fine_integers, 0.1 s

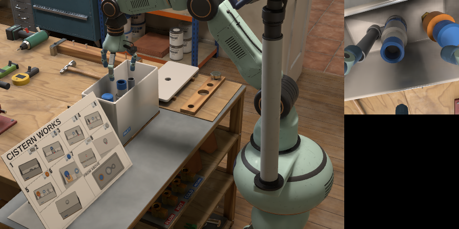R 595 12 261, 5 0 -100, 69 72 3, 100, tips 0 -58 147, 50 29 147, -50 29 146. Base. Camera -378 1398 1162, 39 -74 -55, -88 -47 -1
59526,1209,26101,11542,28751,299,10039,0,-5849,14675,5011,2894,14674,-5027,2938,14650,0,0,0

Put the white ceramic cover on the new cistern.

60076,-4245,26122,13082,27797,519,10224,0,-5913,14671,5118,2941,14661,-5118,2982,14629,-9,-12,0
